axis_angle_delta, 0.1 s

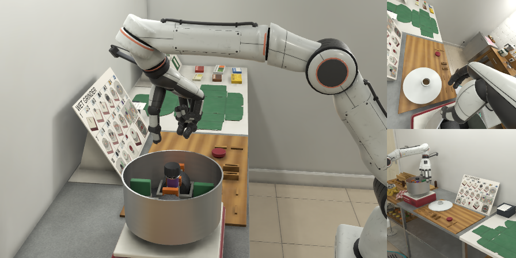R 635 -14 1049, 4 10 -99, -48 -87 -11, 69, tips 21 21 176, 34 112 178, 9 112 178, -14 57 94, -31 56 85. Base. Camera 264 991 1541, 27 -87 -41, -95 -30 1

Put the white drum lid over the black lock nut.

position: 1.9 -4.4 -2.6; rotation: -0.93 0.32 -0.17 3.0; gripper: 6.9; thumb: 0.0 0.1 0.0; index: 0.0 -0.1 0.0; middle: 0.0 0.0 0.0; ring: 0.0 0.0 0.0; little: 0.0 0.0 0.0
base: 0.0 0.0 0.0
